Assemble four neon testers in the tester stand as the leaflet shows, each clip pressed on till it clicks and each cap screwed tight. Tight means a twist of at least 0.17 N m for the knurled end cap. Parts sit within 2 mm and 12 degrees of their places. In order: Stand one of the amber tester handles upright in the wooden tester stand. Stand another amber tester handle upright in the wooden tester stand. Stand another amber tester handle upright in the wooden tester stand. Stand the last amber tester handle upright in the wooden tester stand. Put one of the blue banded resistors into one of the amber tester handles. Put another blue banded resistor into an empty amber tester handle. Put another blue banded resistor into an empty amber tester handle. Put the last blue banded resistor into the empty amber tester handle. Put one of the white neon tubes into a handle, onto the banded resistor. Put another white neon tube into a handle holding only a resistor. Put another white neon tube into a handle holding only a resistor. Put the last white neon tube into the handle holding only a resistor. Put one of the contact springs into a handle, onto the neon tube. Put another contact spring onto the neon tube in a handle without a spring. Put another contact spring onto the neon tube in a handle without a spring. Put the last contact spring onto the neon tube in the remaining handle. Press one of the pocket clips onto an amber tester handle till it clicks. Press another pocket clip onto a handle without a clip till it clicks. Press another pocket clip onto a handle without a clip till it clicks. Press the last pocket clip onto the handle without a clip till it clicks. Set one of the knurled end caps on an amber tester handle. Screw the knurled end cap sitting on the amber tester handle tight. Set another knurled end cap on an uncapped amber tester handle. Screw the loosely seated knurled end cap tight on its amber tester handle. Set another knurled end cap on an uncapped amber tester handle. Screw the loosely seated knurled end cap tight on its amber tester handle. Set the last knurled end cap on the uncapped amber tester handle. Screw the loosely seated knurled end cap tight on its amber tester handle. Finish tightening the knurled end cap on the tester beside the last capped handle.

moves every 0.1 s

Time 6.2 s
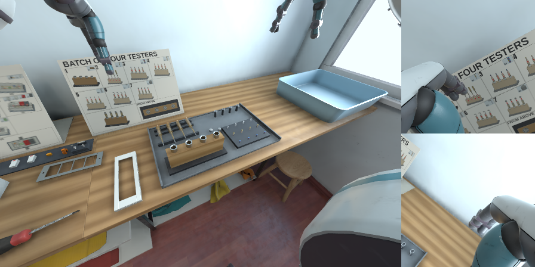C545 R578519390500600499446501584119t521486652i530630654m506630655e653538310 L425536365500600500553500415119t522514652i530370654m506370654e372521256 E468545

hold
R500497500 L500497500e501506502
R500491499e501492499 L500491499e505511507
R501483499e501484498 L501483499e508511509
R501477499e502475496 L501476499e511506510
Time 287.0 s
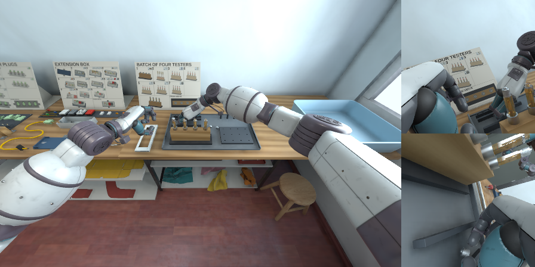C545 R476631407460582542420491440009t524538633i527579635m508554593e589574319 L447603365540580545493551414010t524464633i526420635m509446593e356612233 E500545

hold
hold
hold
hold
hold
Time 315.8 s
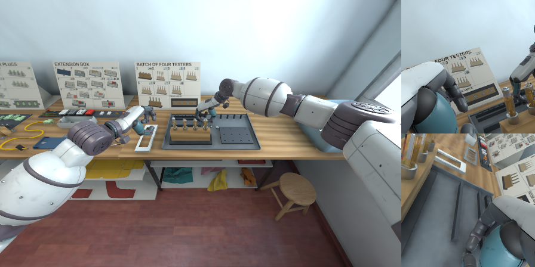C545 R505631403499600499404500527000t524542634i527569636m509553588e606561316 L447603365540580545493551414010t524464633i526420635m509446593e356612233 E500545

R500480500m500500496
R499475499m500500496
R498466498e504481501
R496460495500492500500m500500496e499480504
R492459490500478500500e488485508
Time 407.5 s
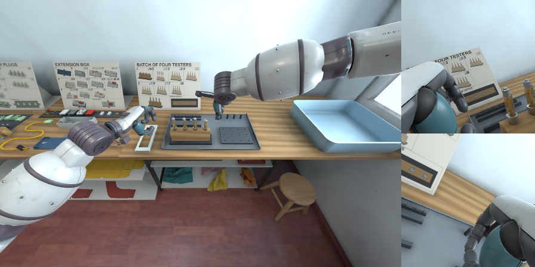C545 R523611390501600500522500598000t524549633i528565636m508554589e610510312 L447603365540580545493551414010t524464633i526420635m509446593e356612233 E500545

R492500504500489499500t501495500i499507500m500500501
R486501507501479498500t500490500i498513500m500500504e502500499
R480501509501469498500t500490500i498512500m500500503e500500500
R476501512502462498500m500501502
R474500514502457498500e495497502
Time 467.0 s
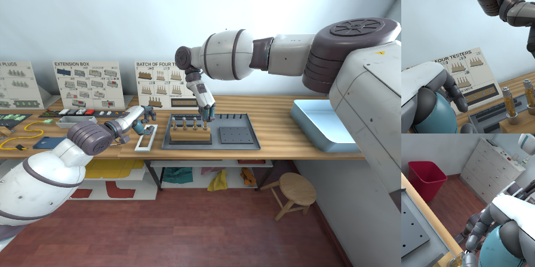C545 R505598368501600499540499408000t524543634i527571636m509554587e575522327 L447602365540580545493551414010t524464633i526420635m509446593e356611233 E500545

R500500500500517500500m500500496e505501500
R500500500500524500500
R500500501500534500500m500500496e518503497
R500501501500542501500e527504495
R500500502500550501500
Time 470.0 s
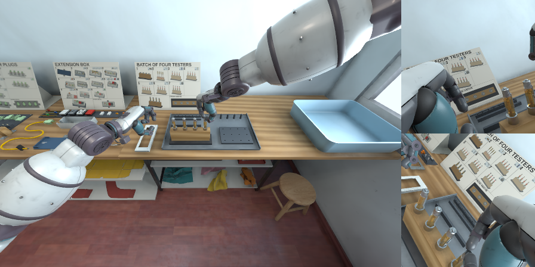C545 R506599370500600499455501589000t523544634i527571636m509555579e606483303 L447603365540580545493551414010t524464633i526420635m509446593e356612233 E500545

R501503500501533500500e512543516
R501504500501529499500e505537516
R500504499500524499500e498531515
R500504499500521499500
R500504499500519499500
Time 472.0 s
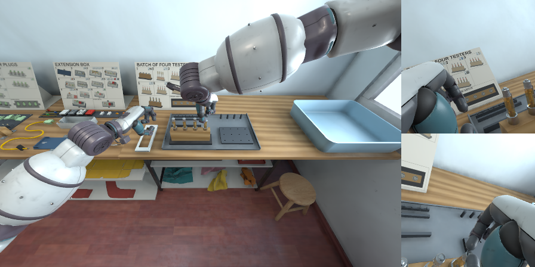C545 R506599369499600501555500583000t519544634i527571637m509555579e593498316 L447603365540580545493551414010t524464633i526420635m509446593e356612233 E500545

hold
R500501500500504500500
R500501500500508500500
R500502500500510500500
R500502500500510499500e488499504
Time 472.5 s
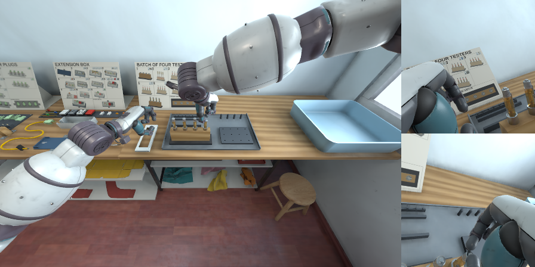C545 R506599369499600501562500579000t519544634i527571637m509555579e592499317 L447603365540580545493551414010t524464633i526420635m509446593e356612233 E500545

R500502500500509499500
R500502499500506499500t515530479i506474481
R501502499500504500500
R501502500500504500500
R501502500499505500500
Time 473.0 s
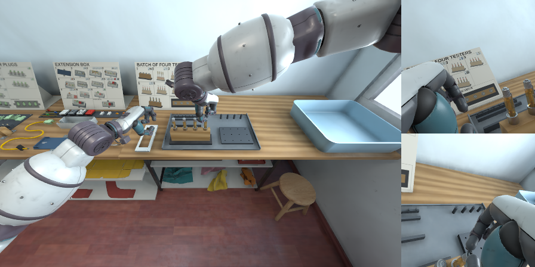C545 R506599369499600501569499573000t518544634i527571637m509555579e589499318 L447603365540580545493551414010t524464633i526420635m509446593e356612233 E500545

R500502500499505500500
R500500500500499500500
hold
hold
hold
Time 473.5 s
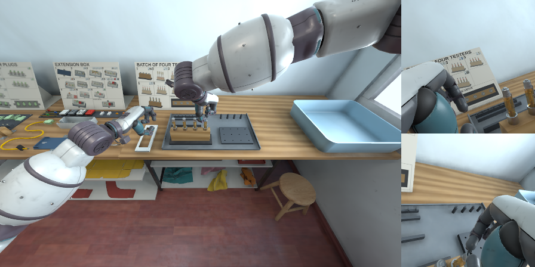C545 R506599369499600501569500573000t518544634i527571637m509555579e589499318 L447603365540580545493551414010t524464633i526420635m509446593e356612233 E500545

hold
Rt513525484i504479486
R500499500t506510495i501491495
Rt500499500i499500500
Ri500501500
Rt499499500
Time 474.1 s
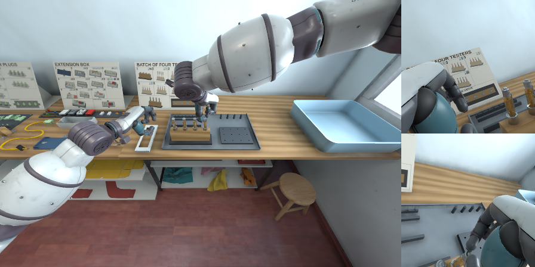C545 R506599369499600501569500572000t519543634i527571637m509555579e589499318 L447603365540580545493551414010t524464633i526420635m509446593e356612233 E500545

R500499500t499498500i500502500
R500499500t502497499i499504499m500499506
R500499500t504494499i499507499m500500507
R500499500t504495499i499507499m500500507
R500498500t503497500m500500507
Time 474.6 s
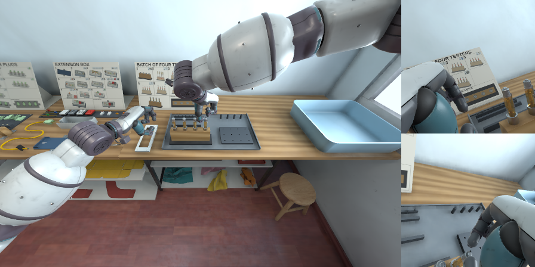C545 R506598369499600501569500572007t521539633i526577636m509555585e589499318 L447603365540580545493551414010t524464633i526420635m509446593e356612233 E500545

R499492500i500501500m500499506
R498486500500499500500t501500500
R495487501500493500500m500500502e502491496
R492493501500484500500e506493495
R489497501500473499500e514495493
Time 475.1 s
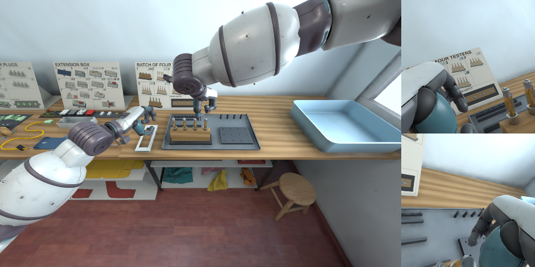C545 R504593370499600501562500579009t524537633i526579635m509554592e590496316 L447603366540580545493551414010t524464633i526420635m509446593e356612233 E500545

R488500500500465499500e522501492
R486500501500460500500e526504491
R485502500500459501500e527507491
R486502500500463501500e524508492
R487502500500468501500e520506493
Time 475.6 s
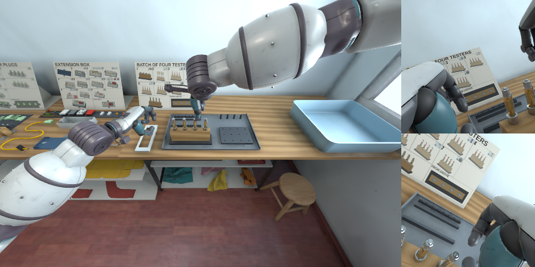C545 R498594370501600500508500600009t524537633i526579635m509554592e601497313 L447603365540580545493551414010t524464633i526420635m509446593e356612233 E500545

R490501501500476501500e515506495
R493500501500483501500
R496501500500490501500
R498501500500495501500
hold
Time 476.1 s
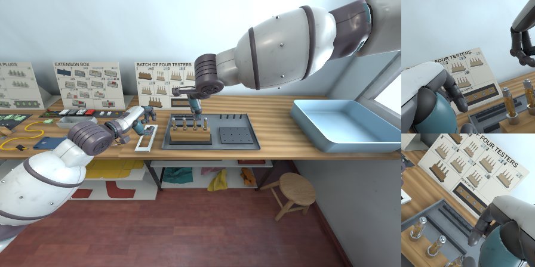C545 R494594370501600500475500597009t524537633i526579635m509554592e605499311 L447603365540580545493551414010t524464633i526420635m509446593e356612233 E500545

R500500500
hold
hold
R500505499
R500510499
R500513499
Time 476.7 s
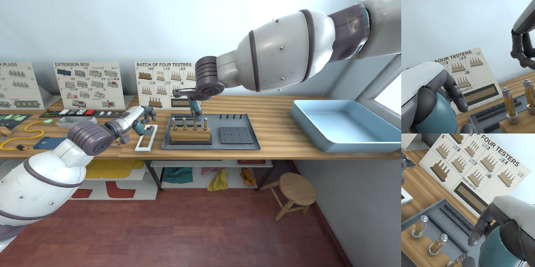C545 R494596370500600500475500597009t524537633i526579635m509554592e605500312 L447603365540580545493551414010t524464633i526420635m509446593e356612233 E500545

R500511500500499500500
hold
hold
R500500500
hold
hold
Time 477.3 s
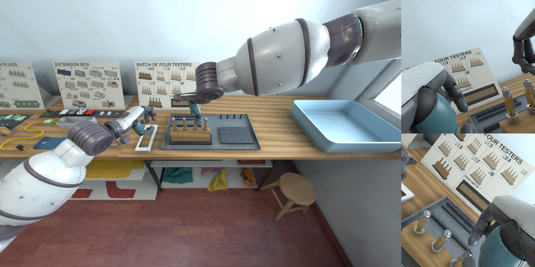C545 R494599369500600500474500596009t524537633i526579635m509554592e605502312 L447603365540580545493551414010t524464633i526420635m509446593e356612233 E500545

Rt500503500i500496500
Rt500504500i500495500
R501500500t500504500i500495500
Ri501495500
Rt501503500i501495500
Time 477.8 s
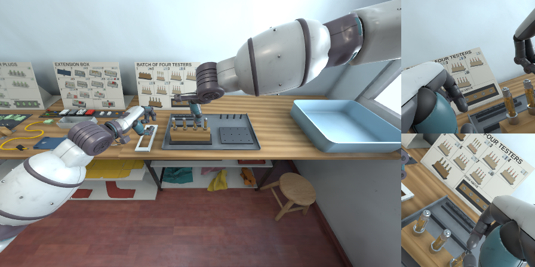C545 R494599370500600500474500596001t524542633i527572636m509554592e605502312 L447603365540580545493551414010t524464633i526420635m509446593e356612233 E500545

Ri501495500
Rt500504500i500495500
Rt501504498i501495497
Rt502515492i503486491m500500497
Rt504525485i505477483m500499496
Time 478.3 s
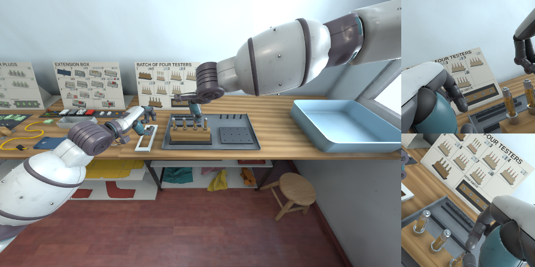C545 R494599370500600500474500596000t524543634i528570636m509554592e605502312 L447603365540580545493551414010t524464633i526420635m509446593e356612233 E500545

Rt504527483i505474481m500500496
Rt504529482i504473480m500500496
Rm500500496
R499501500500501500500m500500496
Rm500500496
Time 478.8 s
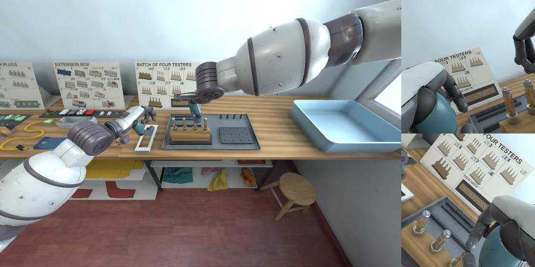C545 R494599370500600500475500597000t524543634i528570637m509554584e605502312 L447603365540580545493551414010t524464633i526420635m509446593e356612233 E500545

hold
Rm500500496
R499501500
hold
Ri506472479m500502499
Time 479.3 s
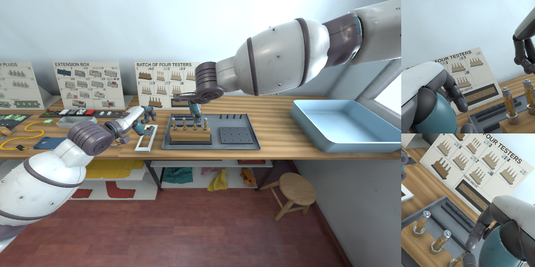C545 R494599370500600500475500597000t524543634i528570637m509554580e605502313 L447603365540580545493551414010t524464633i526420635m509446593e356612233 E500545

Re498497500
R500502500
R499503500
hold
R500504500500501500500
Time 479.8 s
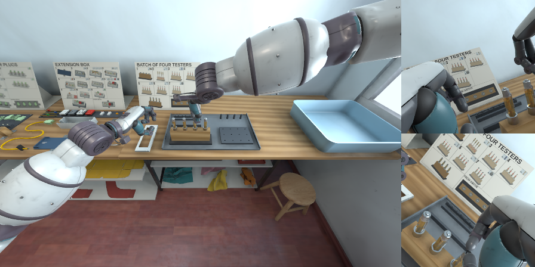C545 R494599370500600500475500597000t524543634i527570637m509556579e604502313 L447603366540580545493551414010t524464633i526420635m509446593e356612233 E500545

R500504500
hold
R499505500
hold
R499506500
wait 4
R500506500500503500500
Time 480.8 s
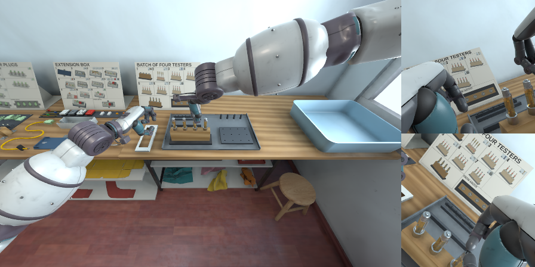C545 R494599370500600500476500597000t524543634i527570637m509556579e604502313 L447603366540580545493551414010t524464633i526420635m509446593e356612233 E500545

R500506500500508500500
R499506500500511500500
R499506500499512500500e487500506
R500506499499513500500e485499506
R500506499500513499500
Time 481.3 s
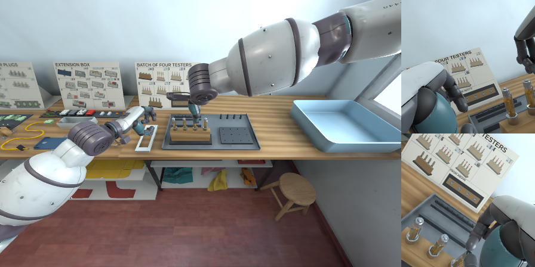C545 R494599370499600500493500600000t522543634i527570637m509556579e601502315 L447603366540580545493551414010t524464633i526420635m509446593e356612233 E500545

R500506499500513499500
R500506500500513499500
R500506500500513499500
R500506499500513499500e484499506
R500506499499511499500e487499505
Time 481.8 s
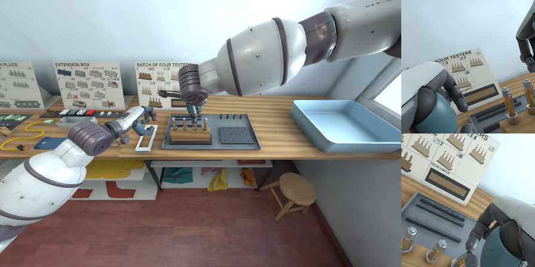C545 R493599369500600501516499599000t519543634i527570637m509556579e595501317 L447603366540580545493551414010t524464633i526420635m509446593e356612233 E500545

R501506500499508500500e491499503
R501506500500506500500e493502503
R501506499500505499500t510529481
R501506499500505499500
R500506500499505499500
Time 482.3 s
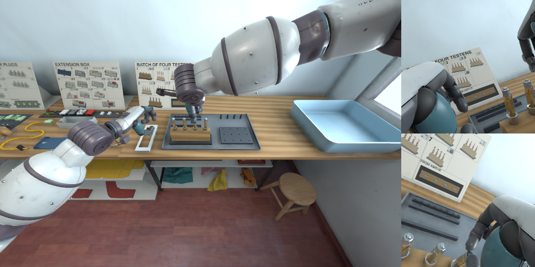C545 R494599369500600501524499597000t519543634i527570637m509556579e592500318 L447603365540580545493551414010t524464633i526420635m509446593e356612233 E500545

R501506500499504500500
R501506499500504500500
R501506499500505500500t512529481
R500506499499505499500
R500506500499505499500
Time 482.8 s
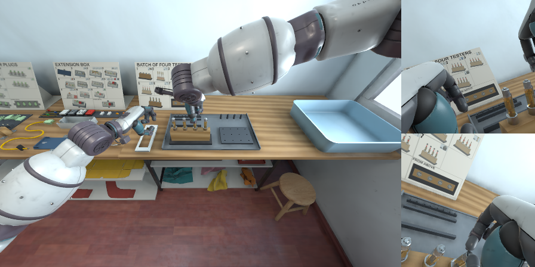C545 R494599369500600500532500595000t519543634i528570637m509556579e590501318 L447603366540580545493551414010t524464633i526420635m509446593e356612233 E500545

R500506500500505499500
R500506499500505500500
R500501501500500500500
hold
hold
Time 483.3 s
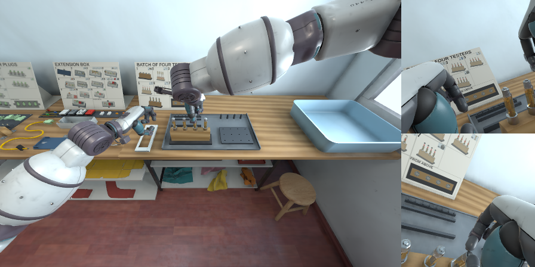C545 R494599369500600500533500594000t519543634i528570637m509556579e590501319 L447603365540580545493551414010t524464633i526420635m509446593e356612233 E500545

hold
Rt513529481i506473480
hold
R500501500500503500500
R500501500500507500500
R499502500500508500500
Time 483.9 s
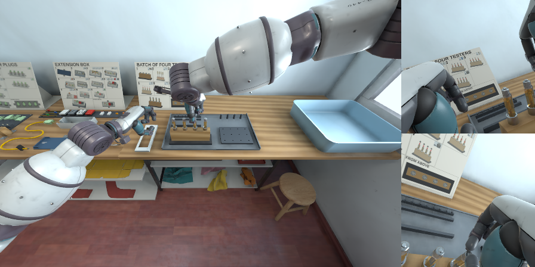C545 R494599369500600500538500592000t520543634i527570637m509556579e589501319 L447603365540580545493551414010t524464633i526420635m509446593e356612233 E500545

R499502500500506500500
R500500500500499500500
hold
Rt513530480
hold
hold
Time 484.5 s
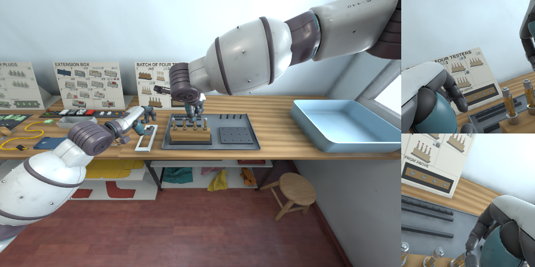C545 R494599369500600500538500593000t521543634i527570637m509556579e589502319 L447603365540580545493551414010t524464633i526420635m509446593e356612233 E500545

Rt509521488i504481488
R499499500t502505498i501495498
Rt500499500i500501500
hold
R499498500t500498500i500502500
Rt500498500i500503500m500500501
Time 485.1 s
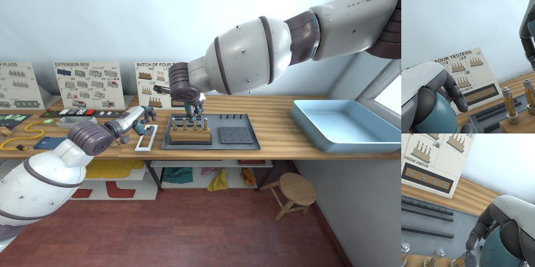C545 R494598369500600500538500592001t521542634i527571637m509556579e589501319 L447603365540580545493551414010t524464633i526420635m509446593e356612233 E500545

Rt501496499i499505499m500499506
R501500500t503494500i499508499m500500507
Rt503493500i499508499m500500507
R500498500t502496500m499500507
R501492500t501499500m499499506
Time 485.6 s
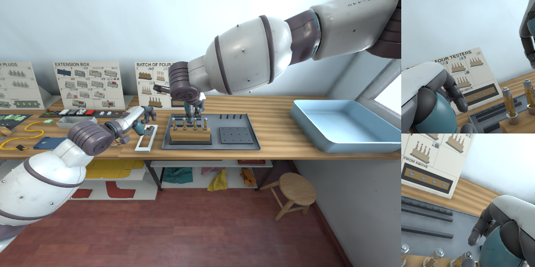C545 R494598369500600500538500592013t524535634i526581635m509555588e589501319 L447603365540580545493551414010t524464633i526420635m509446593e356612233 E500545

R502485500500499500500m500499504
R507483498500496500500e511489492
R511484496500492500500m500500501
R518485495500484500500
R523484494500477500500e547494477
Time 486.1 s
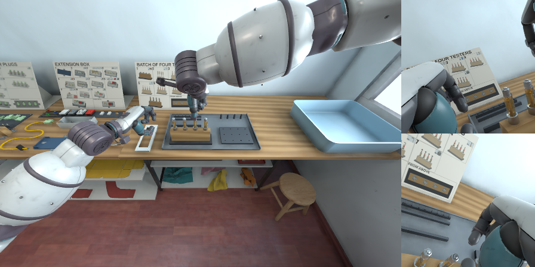C545 R498590368500600500527500596013t524535634i526581635m508554593e597497314 L447603365540580545493551414010t524464633i526420635m509446593e356612233 E500545

R530484492500472500500e557497470
R533482491500470500500e560500465
R534482491500470500500e560503462
R533482491500471500500
R529485492499474500500
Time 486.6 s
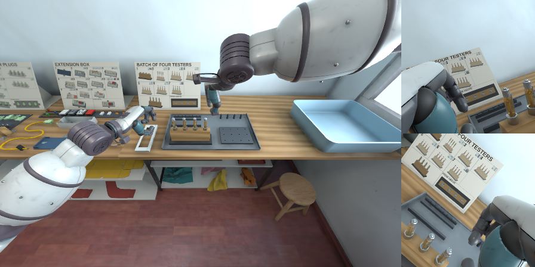C545 R513581364501600501477499597013t524535634i526582635m508554593e624497298 L447603365540580545493551414010t524464633i526420635m509446593e356612233 E500545

R524488494499479501500
R516491496499485501500
R510494498499490500500
R505497499499495500500
R502499499499498500500
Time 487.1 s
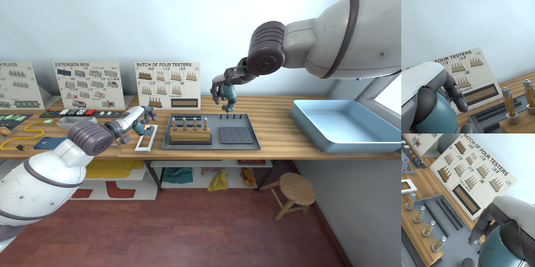C545 R521577362500600500454500589013t524535634i526582635m508554593e636500289 L447603365540580545493551414010t524464633i526420635m509446593e356612233 E500545

hold
R501500500
hold
hold
hold
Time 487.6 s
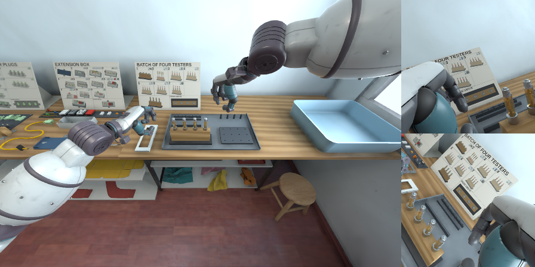C545 R521577362500600500454501589013t524535634i526582635m508554593e636500288 L447603365540580545493551414010t524464633i526420635m509446593e356612233 E500545

hold
hold
hold
hold
hold
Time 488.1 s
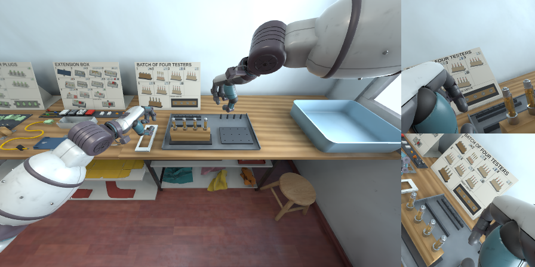C545 R521577362500600500454501589013t524535634i526582635m508554593e636500288 L447603365540580545493551414010t524464633i526420635m509446593e356612233 E500545

done
